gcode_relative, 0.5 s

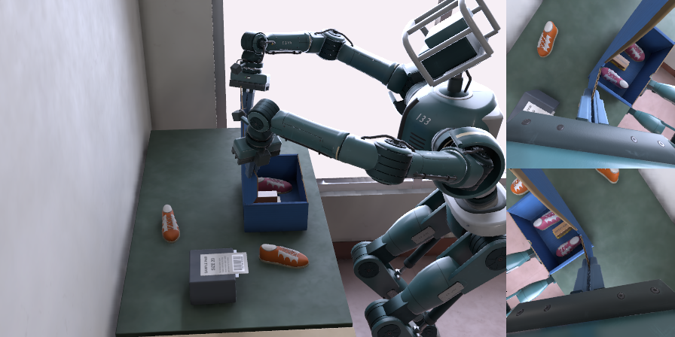R 585 -155 225, 13 31 -94, 93 -37 0, 2. L 585 166 222, 13 -31 -94, -92 -38 0, 2. Base. Camera 639 1472 1073, -4 -84 -54, -100 5 0

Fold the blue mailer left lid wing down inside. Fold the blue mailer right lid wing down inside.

T1 G91 G1 X-24.8 Y26.6 Z0.8 A0.1 B-0.2 C-44.1 S0.0
T2 G91 G1 X-23.8 Y-27.2 Z-0.2 A0.0 B-0.4 C43.7 S0.0
